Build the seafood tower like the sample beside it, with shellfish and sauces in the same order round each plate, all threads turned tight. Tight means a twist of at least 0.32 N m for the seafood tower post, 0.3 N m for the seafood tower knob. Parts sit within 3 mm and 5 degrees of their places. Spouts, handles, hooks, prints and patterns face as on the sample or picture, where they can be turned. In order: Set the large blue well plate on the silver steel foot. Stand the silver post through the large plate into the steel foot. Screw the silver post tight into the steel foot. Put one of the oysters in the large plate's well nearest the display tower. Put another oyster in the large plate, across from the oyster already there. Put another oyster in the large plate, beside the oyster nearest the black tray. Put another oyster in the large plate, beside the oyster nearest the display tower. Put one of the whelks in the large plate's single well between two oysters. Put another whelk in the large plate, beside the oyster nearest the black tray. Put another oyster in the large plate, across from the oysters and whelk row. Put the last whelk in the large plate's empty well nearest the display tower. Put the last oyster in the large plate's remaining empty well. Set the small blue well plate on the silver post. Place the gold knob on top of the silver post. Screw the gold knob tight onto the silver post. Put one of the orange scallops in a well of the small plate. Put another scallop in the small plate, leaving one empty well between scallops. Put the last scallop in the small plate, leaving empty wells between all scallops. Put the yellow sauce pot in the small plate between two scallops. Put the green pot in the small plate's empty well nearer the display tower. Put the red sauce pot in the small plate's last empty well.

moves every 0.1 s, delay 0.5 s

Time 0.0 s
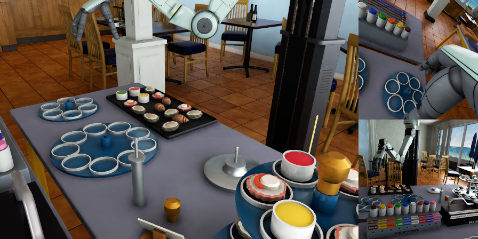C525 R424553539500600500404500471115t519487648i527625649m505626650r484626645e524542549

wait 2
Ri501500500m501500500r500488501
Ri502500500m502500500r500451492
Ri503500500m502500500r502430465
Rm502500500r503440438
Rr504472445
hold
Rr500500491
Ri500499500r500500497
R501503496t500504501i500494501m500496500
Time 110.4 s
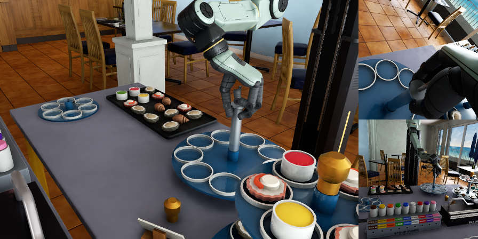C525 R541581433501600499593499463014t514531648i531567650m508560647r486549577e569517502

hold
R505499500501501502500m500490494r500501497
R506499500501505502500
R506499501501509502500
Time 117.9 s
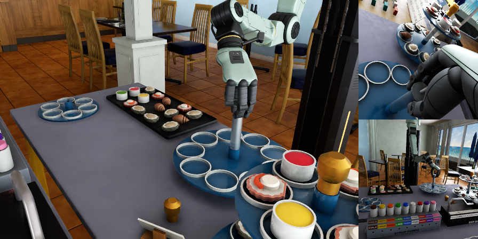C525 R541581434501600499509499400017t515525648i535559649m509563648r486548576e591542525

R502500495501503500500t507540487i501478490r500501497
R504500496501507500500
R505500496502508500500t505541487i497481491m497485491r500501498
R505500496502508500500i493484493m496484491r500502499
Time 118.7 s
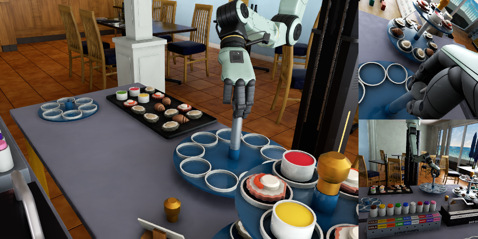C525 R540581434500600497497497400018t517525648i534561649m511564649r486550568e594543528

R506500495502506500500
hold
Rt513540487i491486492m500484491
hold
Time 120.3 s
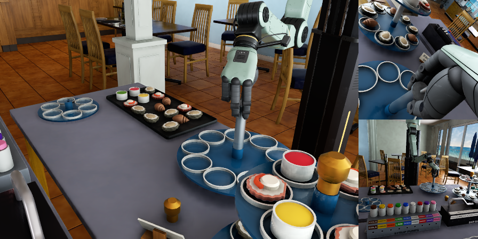C525 R542582435500600498460498408018t516525648i532561649m509563648r486552567e601546531

R497500493501511500500
R496501493501512500500i495483492
R494500494501512500500
R493500496501512499500
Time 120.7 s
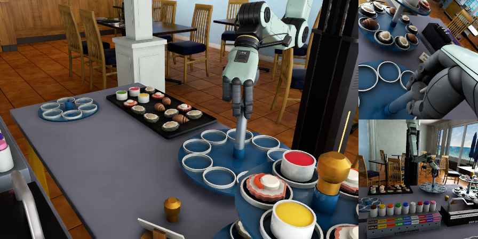C525 R542582435500600498460498409017t518525648i535559649m509563648r486552567e601546531

R492500498501512499500
R493500498502512500500t505542487i500481491
R493500497502509500500
hold
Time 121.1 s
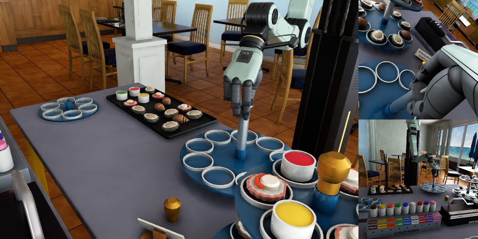C525 R543582434500600498447498415019t517525648i529563650m509563648r486552567e603547531

hold
hold
R498501499500500500500
hold
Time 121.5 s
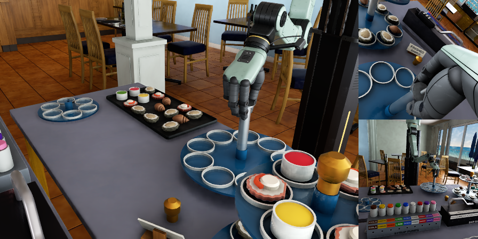C525 R543582434500600498433499426019t517524648i525563650m509562648r486552567e604547530

R495501498
Rt506544487i502483492
Rt505536492m499490494
Rt502514498i501495498m499496498
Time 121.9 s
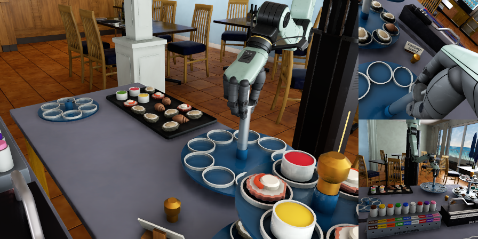C525 R543581434500600499430499428020t517523648i524562649m508561648r486552567e605547530

Rt499500500i497500500m499500500
Rt499500500i497501500m500501500
Rt499501500i498502500m500503500
hold
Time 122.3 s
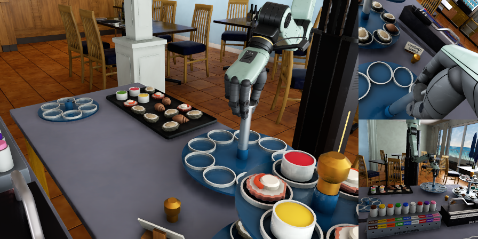C525 R544582435499600498431498428020t517523648i525562649m508561648r486552567e605547531

Rt500506500i500506501m500506501r500499502
Rt501505500i501512501m501511502r500498505
Rt502506500i502516501m500515502r500499506
Rt502509500i502514500m500514501r500499506
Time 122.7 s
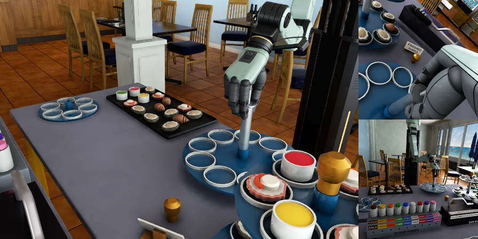C525 R544582434499600499430498428025t517517648i525562649m508561647r486552567e605547531

Rt502511500i504509500r500499506
Rt502513500i504504500r500498505
Rt502514500r500499504
Rt502515500i502501500
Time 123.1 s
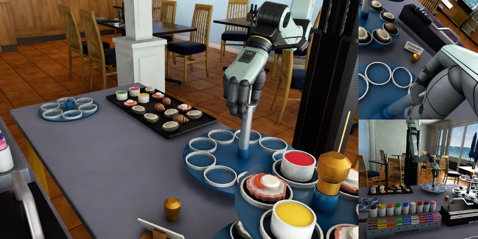C525 R543582434499600499430499428034t518515648i525567650m508568648r486551569e605547530

Rt502516500
Rt502517499
R496501496500501500500t501508500i500498500m500498500
R493501494500505500500t501505500i500495500m500496500
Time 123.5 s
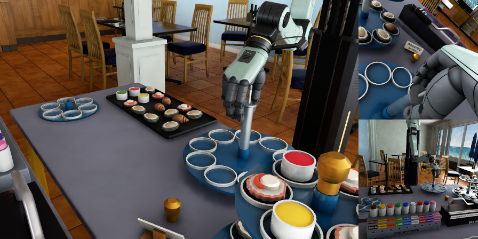C525 R543582435500600499430499428047t519515648i529581650m508582649r486549577e605547530

R492500493500509500500t501504500
R494500494500510500500t501504500i500495500m500496500
R495500495500510500500t502503500i500495500m500496500
R496500495500510500500t503504500i500495500m500496500
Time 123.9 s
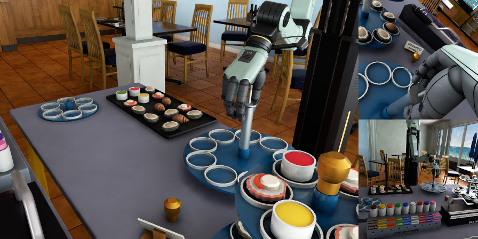C525 R544581435500600499431499428047t519516649i531582650m508582649r486549579e605547531

R497500495500512500500t504505501i500495500m500496500
R497500495500515500500i500495500m500496500
R497500495500517500500t504505501i500495500m500496500
R497500495501522500500t504505501i500495500m500496500
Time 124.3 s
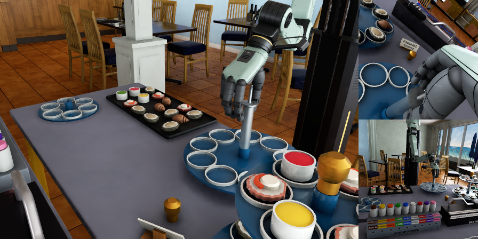C525 R542581435500600499424500436051t516508648i531577650m508578649r486549579e605547529

R497500494501528500500t505505501i500495500m500496500
R498500494500534500500i500495500m500496500
R498500495501538500500t505505501i500495500m500495500
R499500498501540500500t502502500m500495500
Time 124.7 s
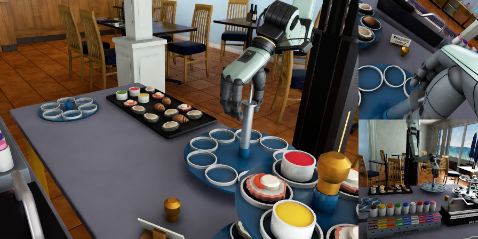C525 R542581435500600499413500450049t515503648i531571650m508573650r486549579e605546527

R500499500501541500500t501505500m500498500
R500498501501538500500t501519499i498494498m499494498r500500499
R500497499501531500500t500509500i500500499m500498500r500499500
R502498497501521500500t500508500i500501500
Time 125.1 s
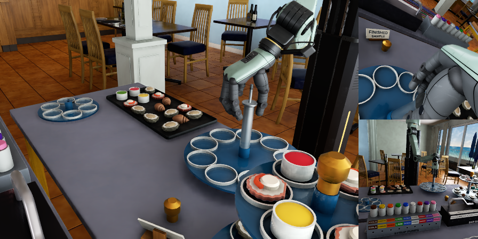C525 R542582434501600498401500488042t518505649i531565650m508568650r486549579e605543520

R504497494t500504500r501497500
R504498494502503501500t500509500
Rt500511500
Rt500510500
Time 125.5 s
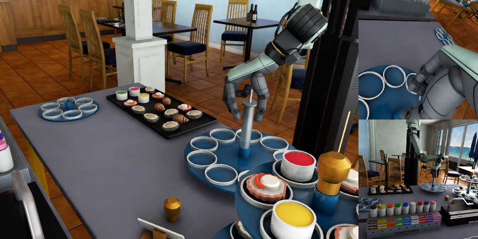C525 R541582434500600498411501546029t520513649i530560650m508563649r486551580e601535505

Rt500509500
Rt500508500
Rt499507500
Rt499507500
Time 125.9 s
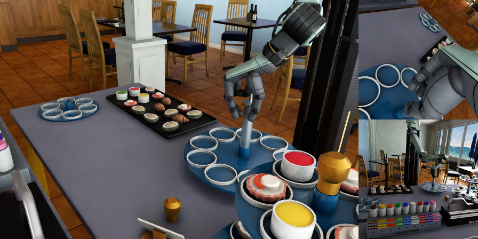C525 R541582435501600498421502561019t520524649i531561650m508561650r486552580e599531500

R503500495t500506500
Rt500506500
Rt500506500
Rt500506500
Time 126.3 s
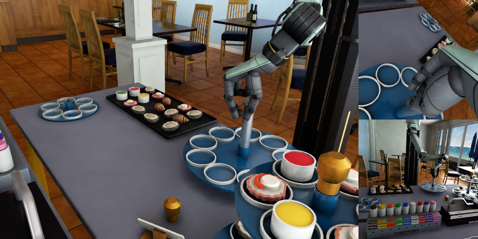C525 R541582435502600498421503561007t520536649i531561650m508561650r486552580e599531500

Rt500505500
Rt501514495i499493497m499494497r500497499
Rt503525489i497488495m499488494r500498498
Rm499489494r500500496
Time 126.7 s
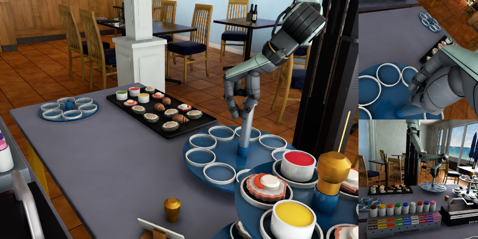C525 R541582435502600498421503561000t520543649i531561650m508561650r486552579e599531500

Rt502518493i497491497m499492496
Rt501509496i499496498m498497498r500500496
Rt500501499i500499500m499500500r500500497
Rt500499500i500501500m499501501r500500497
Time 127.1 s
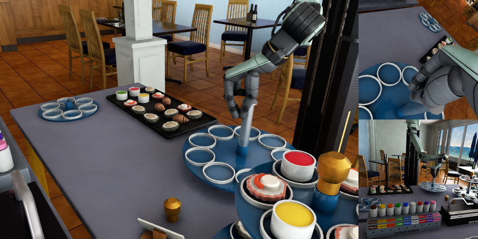C525 R541581435502600498421503561000t520549649i531561650m508561650r486552579e599531500

Rr500498499
Rt500501499m500501500r501496500
Ri500499500
R504498495
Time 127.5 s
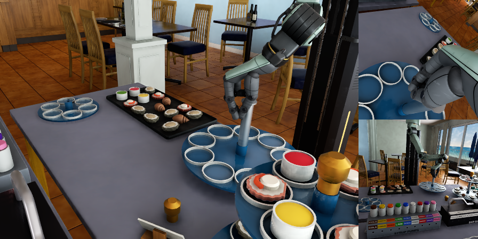C525 R541582435502600498421503561000t520551648i530560650m508560649r486555576e599531500

Rr501496500
Rt500502500i500499499m500499500
hold
Ri499499499r500496500
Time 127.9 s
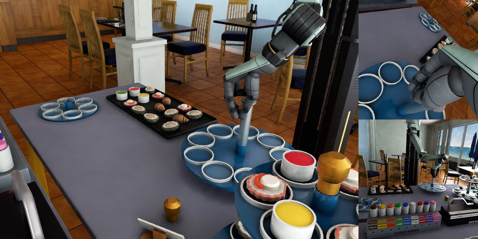C525 R541582435501600498421502561000t520549648i531562650m507561650r485557576e599531500

hold
Rt500502500
hold
hold
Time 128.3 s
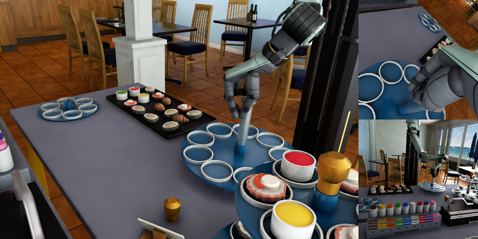C525 R541582435502600498421503561000t520549647i531561650m507561649r486556576e599531500

hold
hold
hold
hold
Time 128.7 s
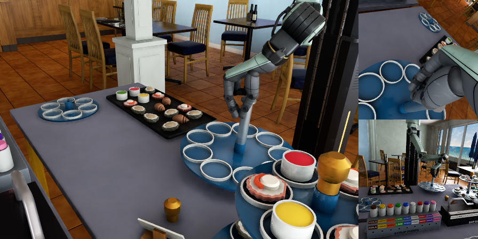C525 R541581435502600498421503561000t520549648i530562650m507561649r485556576e599531500

hold
hold
hold
R504502495
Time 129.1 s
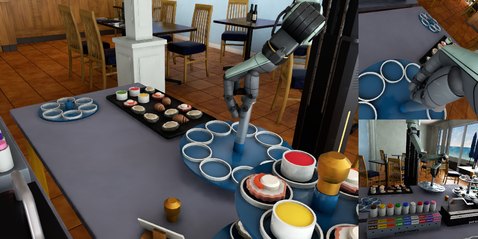C525 R540581435502600498421503561000t520549648i530562650m507561649r485555576e599531500

R503503496
R503503497
R503503497
R502503498
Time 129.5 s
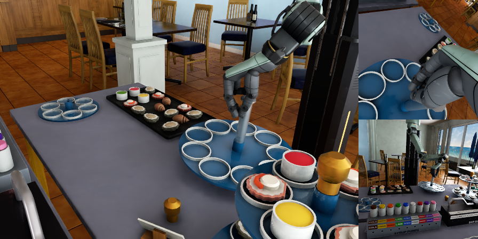C525 R540581435502600498421503561000t520549648i530562650m507561649r485555576e599531500

R501503498
R501503498
R502502498
R502502498
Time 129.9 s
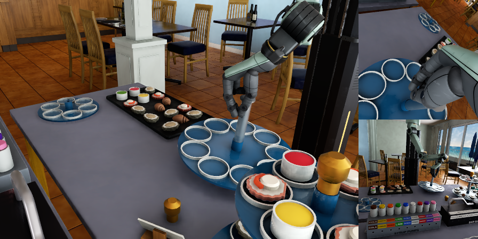C525 R540581435502600498421503561000t520549648i530562650m507561649r485555576e598531500

R502502498
R502502498
R502502498
R502502498
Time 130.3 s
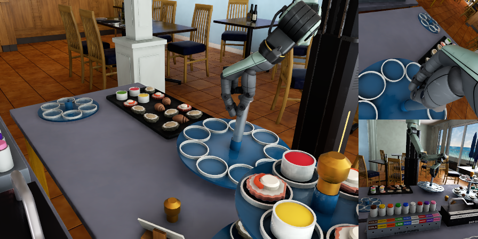C525 R539581437502600498421503561000t520549648i530562650m507561649r485555576e598532501

R502502498
R502501497
R502501497
R502501497
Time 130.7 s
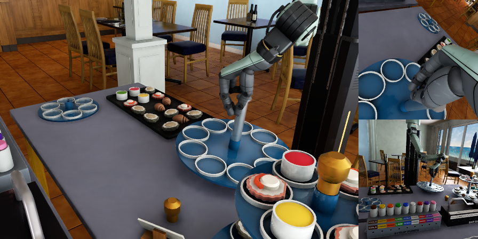C525 R538581438502600498421503561000t520549648i530562650m507561649r485555576e598532502

R502501497
R502501497
R502501497
R502501497
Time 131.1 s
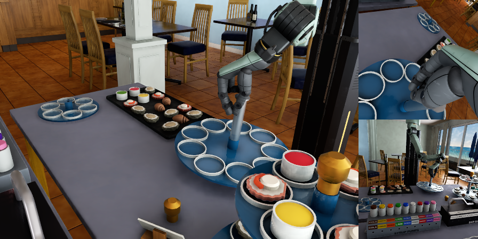C525 R537581440502600498421503561000t520549648i530562650m507561649r485555576e598533503

R502501497
R502501495
R502501493
R502501492
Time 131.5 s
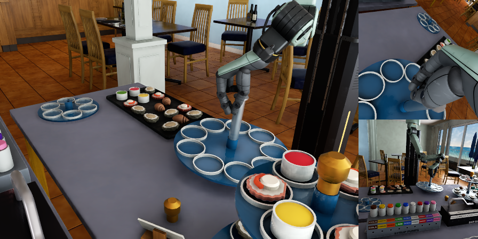C525 R536581441502600498421503561000t520549648i530562650m507561649r485555576e598533504

R502501492
hold
R503502493
R504502494
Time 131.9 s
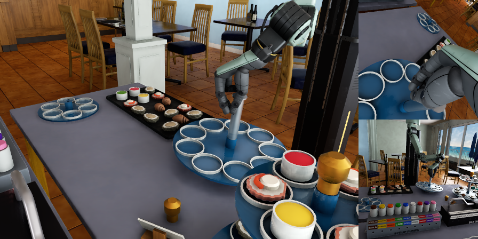C525 R536581441502600498421503561000t520549648i530562650m507561649r485555576e597534504

hold
hold
hold
hold
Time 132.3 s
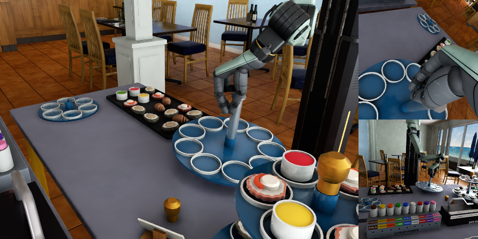C525 R535581441502600498421503561000t520549648i530562650m507561649r485555576e597533503

hold
hold
hold
hold
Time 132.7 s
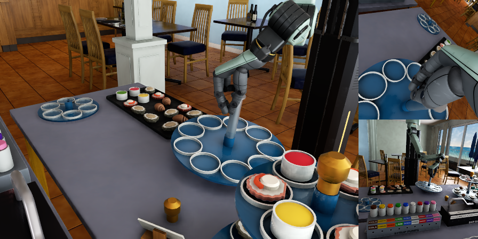C525 R535581440502600498421503561000t520549648i530562650m507561649r485555576e597533503

Rr501497501
hold
hold
Rr500497501
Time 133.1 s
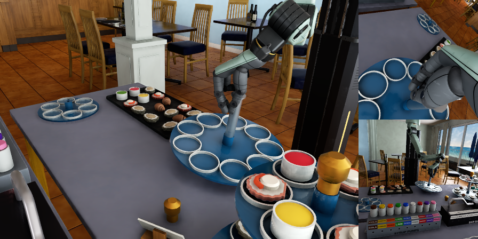C525 R535581440502600498421503561000t520549648i530562650m507561649r485555576e597533503

hold
hold
Rr501497501
hold
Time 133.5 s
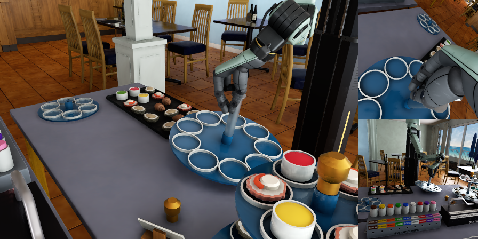C525 R535580440502600498421503561000t520549648i530562650m507561649r486555575e596532503

hold
hold
hold
hold
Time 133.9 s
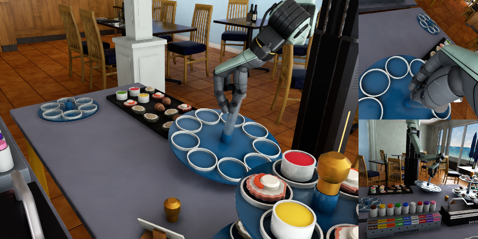C525 R535580440502600498421503561000t520549648i530562650m507561649r485554575e596532503

hold
hold
hold
hold
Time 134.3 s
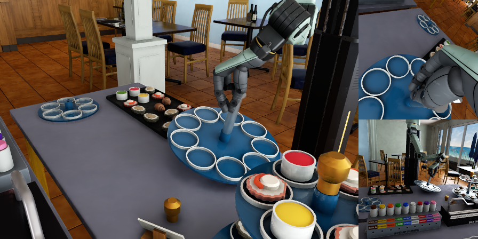C525 R534580440502600499421502561000t520549648i530562650m507561649r486554575e596532503

hold
hold
hold
hold
